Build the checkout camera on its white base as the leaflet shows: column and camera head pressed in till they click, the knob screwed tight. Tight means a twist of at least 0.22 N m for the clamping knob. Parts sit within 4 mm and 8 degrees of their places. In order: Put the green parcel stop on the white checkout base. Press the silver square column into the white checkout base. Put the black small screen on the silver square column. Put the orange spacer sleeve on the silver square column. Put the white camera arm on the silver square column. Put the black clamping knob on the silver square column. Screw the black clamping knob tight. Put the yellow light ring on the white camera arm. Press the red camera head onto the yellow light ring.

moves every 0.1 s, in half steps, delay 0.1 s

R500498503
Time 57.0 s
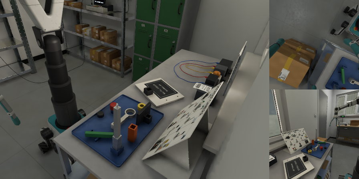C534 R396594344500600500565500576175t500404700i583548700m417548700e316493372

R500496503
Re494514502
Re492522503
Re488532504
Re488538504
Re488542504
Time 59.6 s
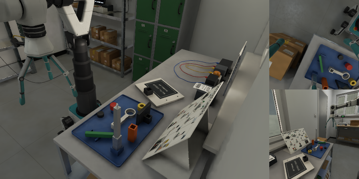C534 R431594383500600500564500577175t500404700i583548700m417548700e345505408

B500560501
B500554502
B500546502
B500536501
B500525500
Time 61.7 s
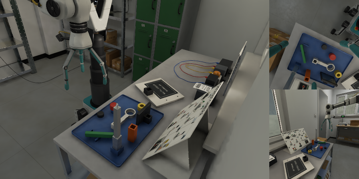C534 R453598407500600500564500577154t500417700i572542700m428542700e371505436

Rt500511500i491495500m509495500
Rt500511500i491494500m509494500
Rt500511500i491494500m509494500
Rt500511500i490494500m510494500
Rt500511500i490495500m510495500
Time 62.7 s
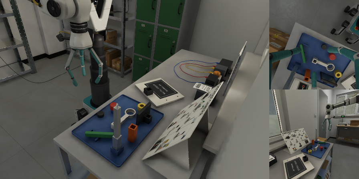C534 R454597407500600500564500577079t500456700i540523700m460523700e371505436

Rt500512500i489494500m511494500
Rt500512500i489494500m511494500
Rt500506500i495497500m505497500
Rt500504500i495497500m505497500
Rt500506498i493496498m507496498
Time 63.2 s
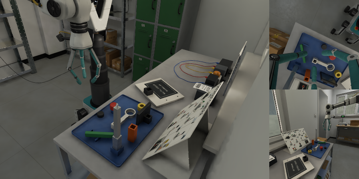C534 R454597407500600500564500577046t500472700i526515700m474515700e371505436

R498496501t500501500i497498500m503498500
R494498499
R488498494499502498500
R481500487e482510506
R474502482499504498500e480510507
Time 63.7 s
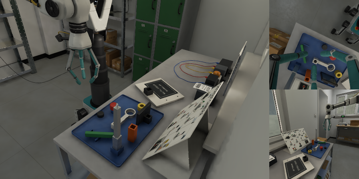C534 R453597406500600500564500577039t500474700i523513700m477513700e370506436

R469506478e474512509
R464508474499504498500e474518509
R457510472499504498500e468524511
R454514471500504497500e467526512
R453520473500504497500e467530512
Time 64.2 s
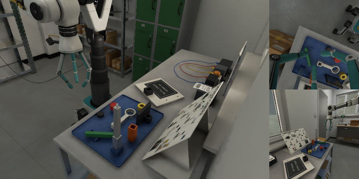C534 R445599401502600500566499575039t500474700i523513700m477513700e365508438

R453526473500504497500e467534512
R451532474500502497500e467540512
R453538477502502496500e467548512
R459544481504500495500
R467550485504498495500e474560509
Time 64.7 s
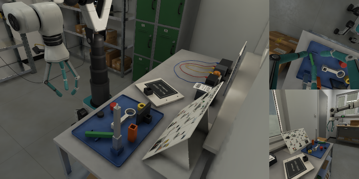C534 R435606394505600501568496573039t500474700i523513700m477513700e358515440

R473556490504496495500
R484562495504492495500e489566505
R492566499504490495500
R506568501505486494500
R515566504506484495500e512572493
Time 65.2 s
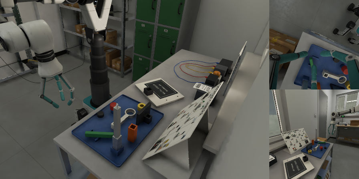C534 R431619392509599505564490576039t500474700i523513700m477513700e355527442

R526566508505482496500e522568489
R536562508502480496500e531560485
R547560510502476496500e539554482
R551556509500474497500e545548480
R559548509500474497500e551542478
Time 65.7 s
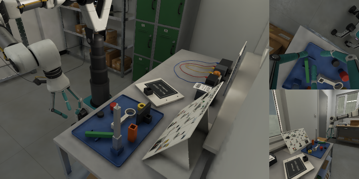C534 R438633394511599510552485584039t500474700i523513700m477513700e359540439

R562542507499472498500e555538477
R564534506497472500500e557526476
R561526502494470502500e561522475
R562518500492472503500e559512476
R558512497492472503500e559506476
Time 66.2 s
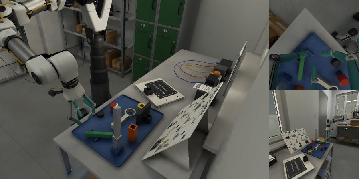C534 R451642394509599511533486593039t500474700i523513700m477513700e370547434

R555508494492474503500e558500477
R550500491491474504500e555496480
R546496489491476504500e550494483
R541492488489478505500e550490483
R535490487491480504500e542490487
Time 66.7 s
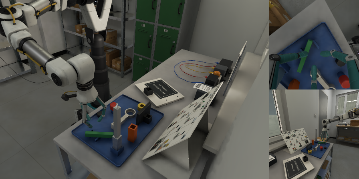C534 R462644391504600506514493599039t500474700i523513700m477513700e384547429

R529488486491482504500e535488490
R525488489492486503500e535492490
R520488490492488503500e529490492
R515490494495492504500e521492495
R509492496495494504500e515494497
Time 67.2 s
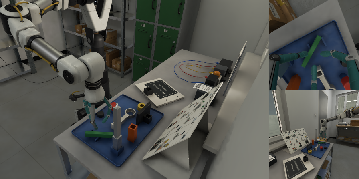C534 R468642388501600501503499600039t500474700i523513700m477513700e391544427

hold
hold
hold
R503520500499498498500
R503544500
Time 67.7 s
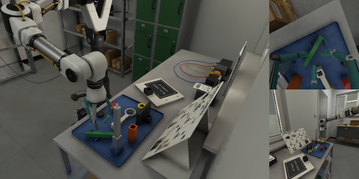C534 R468642387500600500502500600039t500474700i523513700m477513700e392544427

R503562500
R501562502
R500554503500500500500
R498544504
R500526503
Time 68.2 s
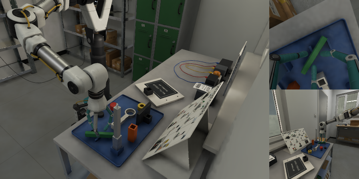C534 R468655387500600500501500600039t500474700i523513700m477513700e395549427

R500512503
hold
Rt500504500i497498500m503498500
Rt500509500i492496500m508495500
Rt500503499i496498499m504498499
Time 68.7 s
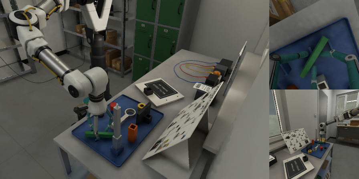C534 R468657387500600500501500600035t500477700i521512700m479512700e396550427

Rt500506498i492495497m508495497
Rt500505500i496498500m504498500
Rt500502500i498498500m503499500
Rt500503499i496497499m504497499
hold
Rt500506498i494496498m505496498
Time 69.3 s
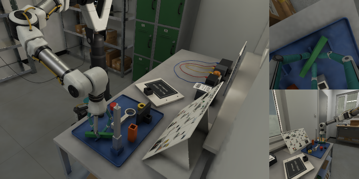C534 R468657387500600500501500600019t500482699i513508699m487508699e395550427

Ri496496499m504496499
Rt500506499
Ri498496499
Rm503495499
R500486503
R500468503500498500500
R504444505500496500500
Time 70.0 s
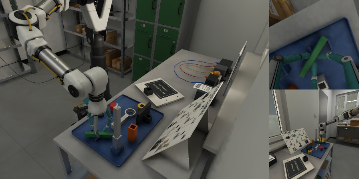C534 R468656387500600500501500600017t500482699i512508699m488507699e395550427

R510424510500492500500
R525412524500490500500
R543404538500488500500
R563410556500488500500i499495499m502495498
R578422569500486500500
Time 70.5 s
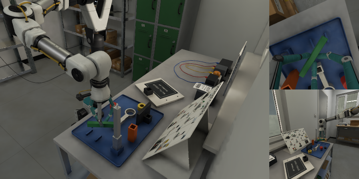C534 R473640391501600500495500600017t500482699i512508699m488507699e394545427

R591438577500488500500e553484491
R599450584500488500500
R601462587500488500500i499496499m501495499
R602472589502486499500
R602480589502486499500
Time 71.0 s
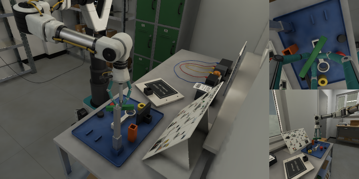C534 R493629407501600500485500599018t500482699i512507699m488507698e404541425

R602486589502488499500
R603492590500488500500i496498498m504498498
R603494590500488500500
R605498589500488500500
R605500589499488498500
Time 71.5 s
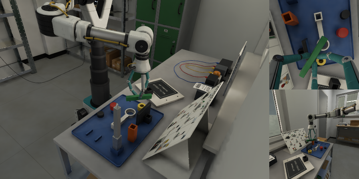C534 R515627425501600501476500597017t500483699i511508698m489508698e424543426

R603502590499488498500e603506529
R602504589499486498500e601502533
R602508589499486498500e604508540
R604512588499486498500
R602518589499488498500
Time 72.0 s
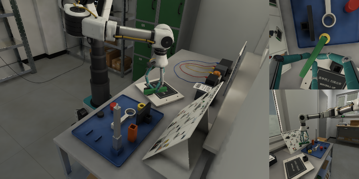C534 R537628443501600500467500594016t500483699i511508698m490508698e446544432

R602522589499488498500
R600530586499488498500
R595538582499488498500
R582548571499488498500
R566556560500488497500
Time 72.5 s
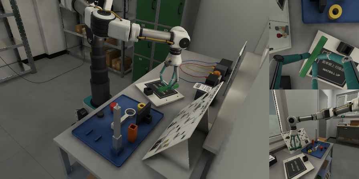C534 R559635461501600500459500591016t500483699i511508698m490508698e469548446

R550560545500488497500
R531562529499488498500
R517550517499490498500
R506530508
hold
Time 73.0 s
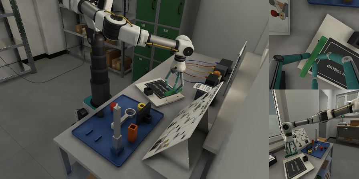C534 R568647468501600500451500587016t500483699i511508698m490508698e480555458

R498500504499498498500
hold
R500496503
R500498503
R500506503493500498500
R499516506488502494500
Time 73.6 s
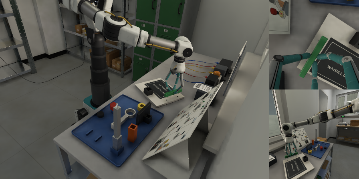C534 R568648468502600500450501587016t500483699i511508698m490508698e479555458

R499522506488502494500
R498520504
R500516503497500500500
R500514503
R500514503
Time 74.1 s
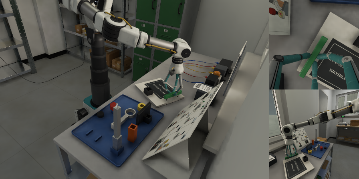C534 R568652468505600494451507587016t500483699i511508698m490508698e479557458

R500512503
R500508503
hold
hold
hold
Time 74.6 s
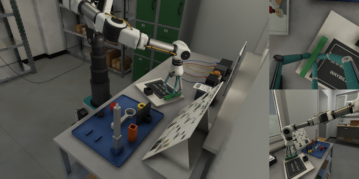C534 R568655468504600494451507587016t500483699i511508698m490508698e479558459

hold
hold
R498498501
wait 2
R498504501
R498508501
R498508501
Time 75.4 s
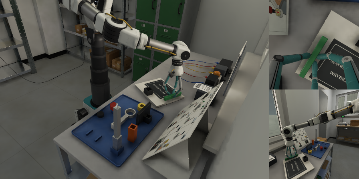C534 R568655468504600494451507587016t500483699i510508698m490508698e479558459

hold
hold
hold
Rt500504499i499497500m502497500
Rt500499500i504500501m497500501
